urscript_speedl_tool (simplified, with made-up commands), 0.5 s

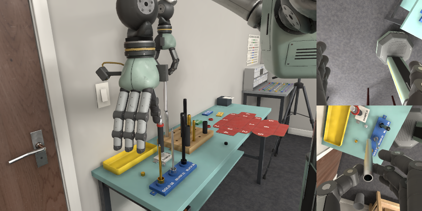R 25 81 877, -2 100 2, 97 2 -22, 10, tips 0 -16 145, 23 23 146, 0 11 145, -23 23 146. L -36 157 408, 0 100 0, 32 0 95, 126, tips 0 76 145, 23 -74 147, 0 -74 147, -23 -74 147. Base. Camera 524, -1 26 97, 100 4 0

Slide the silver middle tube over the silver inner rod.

right: speedl(in_tool([-0.104, 0.063, 0.045, 0.00, 0.00, 0.00]), a=5)
right: rq_move(255)
right: set_thumb([0.000, 0.000, 0.000])
right: set_index([0.000, 0.000, 0.000])
right: set_middle([0.000, 0.000, 0.000])
right: set_ring([0.000, 0.000, 0.000])
left: speedl(in_tool([-0.001, -0.001, 0.000, 0.00, 0.00, 0.00]), a=5)
left: rq_move(0)
left: set_thumb([0.000, 0.000, 0.000])
left: set_index([0.000, 0.000, 0.000])
left: set_middle([0.000, 0.000, 0.000])
left: set_ring([0.000, 0.000, 0.000])
set_base([0.000, 0.000, 0.000])
